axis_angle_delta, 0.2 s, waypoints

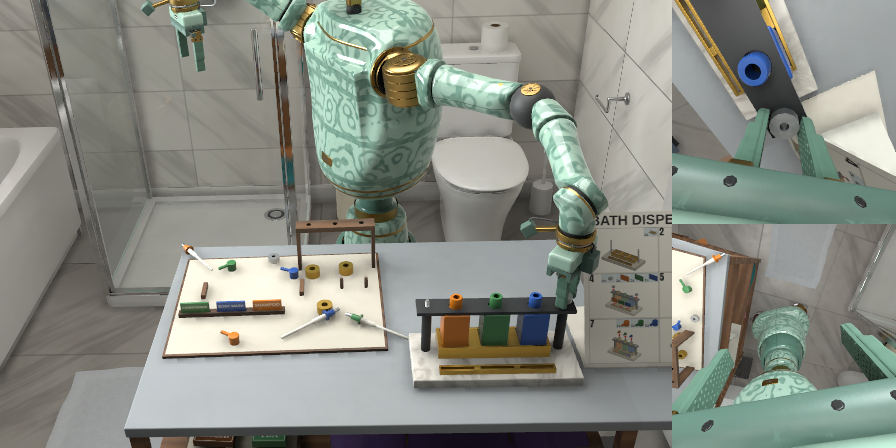R 443 -118 419, -1 0 -100, 0 -100 0, 110. L 50 796 147, -1 0 -100, -92 -39 1, 30. Base. Camera 944 1615 1032, -38 -76 -53, -88 47 -3

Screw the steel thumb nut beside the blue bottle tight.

right position: 0.0 0.0 0.0
left position: 0.2 -0.2 0.0; rotation: -0.04 -0.04 1.00 16.5; gripper: 3.5
base: 0.0 0.0 0.0
